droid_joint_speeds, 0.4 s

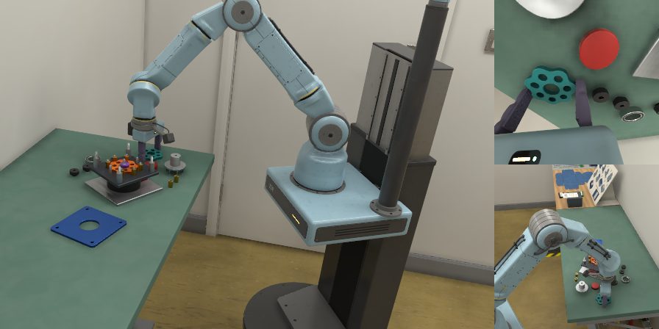R joints 20 38 9 103 -21 46 24, 558 -123 13, 0 0 -100, 68 74 0, 72. Torso joints 474. Base. Camera 825 1254 692, -35 -83 -44, -93 34 11

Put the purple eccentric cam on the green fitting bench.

[0.00, -0.10, 0.01, -0.04, -0.02, 0.17, -0.07, 0.00, 0.000, 0.000, 0.000, 0.000]
